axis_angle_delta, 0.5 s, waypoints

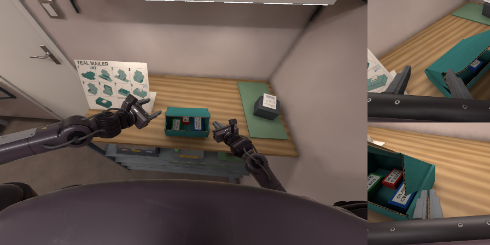R 487 -151 107, 82 31 -48, 38 -92 4, 3. L 471 154 252, 76 -44 -48, -62 -72 -32, 64. Base. Head 3 58. Camera 122 4 692, 53 2 -85, 4 -100 0

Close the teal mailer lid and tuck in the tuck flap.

right position: -2.7 2.4 -0.8; rotation: 0.16 0.79 0.59 4.7; gripper: 0.0
left position: 4.5 -10.1 5.3; rotation: 0.52 0.08 -0.85 16.0
base: 0.0 0.0 0.0
